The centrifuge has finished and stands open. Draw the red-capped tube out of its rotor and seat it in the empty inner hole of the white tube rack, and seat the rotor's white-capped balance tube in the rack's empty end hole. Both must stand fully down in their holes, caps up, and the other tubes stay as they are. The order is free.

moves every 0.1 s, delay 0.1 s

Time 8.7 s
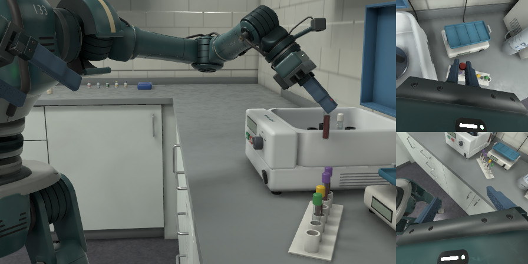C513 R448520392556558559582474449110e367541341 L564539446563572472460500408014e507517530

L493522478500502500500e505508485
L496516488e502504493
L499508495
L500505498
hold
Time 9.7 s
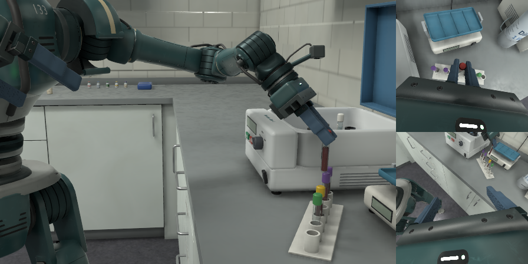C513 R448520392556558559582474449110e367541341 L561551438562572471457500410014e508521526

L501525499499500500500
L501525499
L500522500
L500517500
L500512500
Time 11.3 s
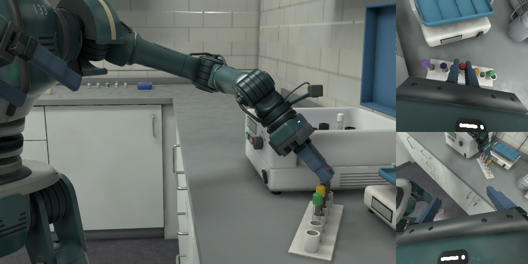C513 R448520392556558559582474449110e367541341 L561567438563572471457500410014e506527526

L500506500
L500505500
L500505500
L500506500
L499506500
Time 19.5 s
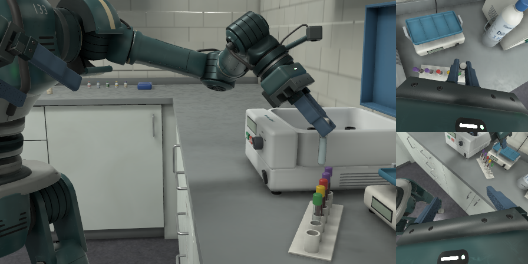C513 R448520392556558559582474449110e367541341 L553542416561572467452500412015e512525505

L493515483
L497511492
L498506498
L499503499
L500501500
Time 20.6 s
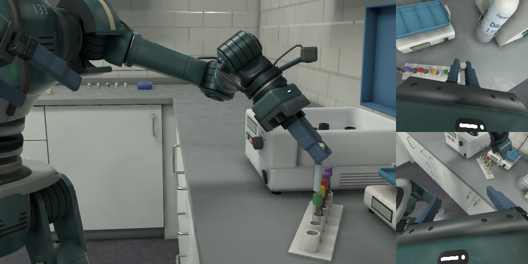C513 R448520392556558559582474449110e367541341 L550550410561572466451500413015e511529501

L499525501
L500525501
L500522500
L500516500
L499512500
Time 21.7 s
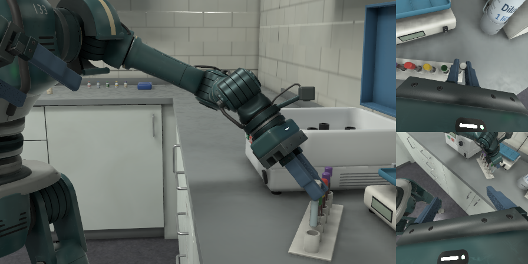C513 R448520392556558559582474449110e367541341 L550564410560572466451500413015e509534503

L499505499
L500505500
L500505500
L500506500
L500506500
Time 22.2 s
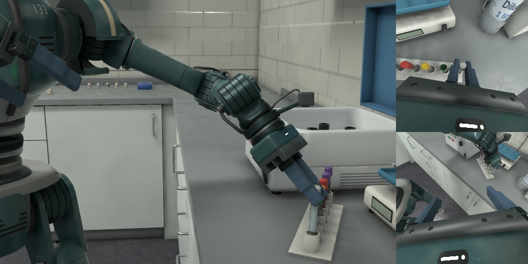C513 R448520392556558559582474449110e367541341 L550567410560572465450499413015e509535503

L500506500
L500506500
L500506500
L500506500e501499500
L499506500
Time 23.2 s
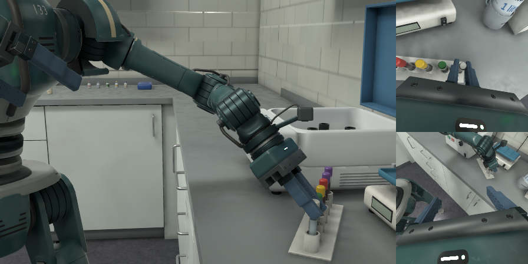C513 R448520392556558559582474449110e367541341 L550573410560572465450499413015e508536504

L500506500
L500500500
hold
hold
hold
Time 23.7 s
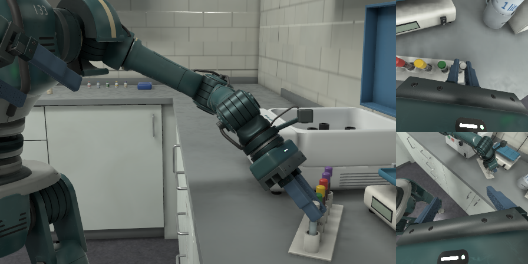C513 R448520392556558559582474449110e367541341 L550573410560572465450499413015e508537504

hold
hold
hold
L500500500500500500510
hold
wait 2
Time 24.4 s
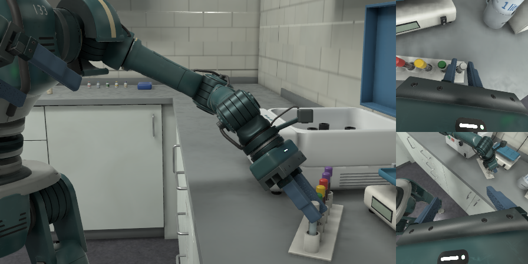C513 R448520392556558559582474449110e367541341 L550573410560572465450499413025e508537504

hold
L497494501
L494485503
L490474506
L486466509500500500535
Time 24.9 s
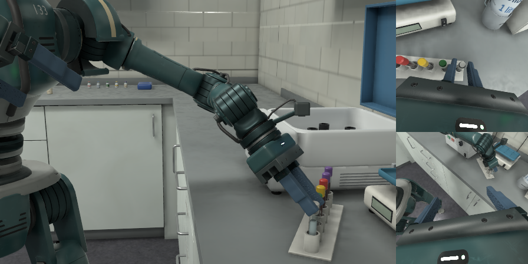C513 R448520392556558559582474449110e367541341 L547568411560572465450499413025e509535505

L481459511
L478456513
L478457514
L479460513
L483469510501500500500
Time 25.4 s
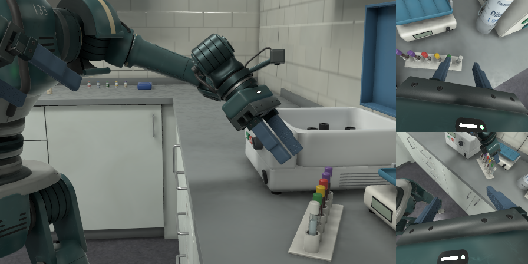C513 R448520392556558559582474449110e367541341 L536546417560572465450499413059e511528508

L488478507
L494489504
L498496501
hold
hold
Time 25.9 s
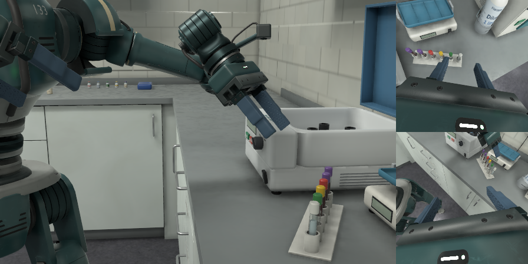C513 R448520392556558559582474449110e367541341 L533540419560572465450500413060e512526508

hold
hold
hold
hold
hold
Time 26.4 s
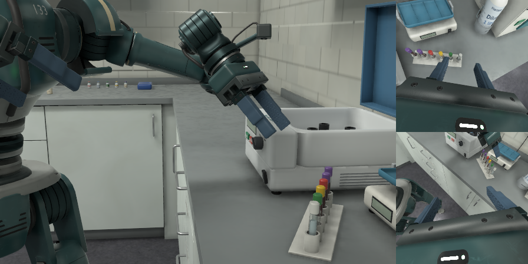C513 R448520392556558559582474449110e367541341 L533540419560572465450500413060e512526508

hold
hold
hold
hold
hold
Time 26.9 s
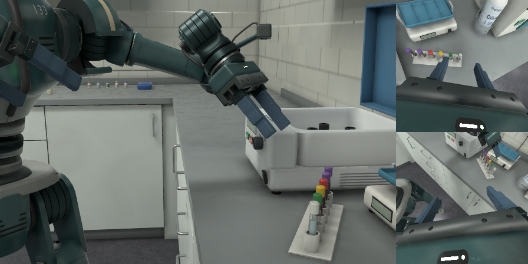C513 R448520392556558559582474449110e367541341 L533540419560572465450500413060e512526508

done
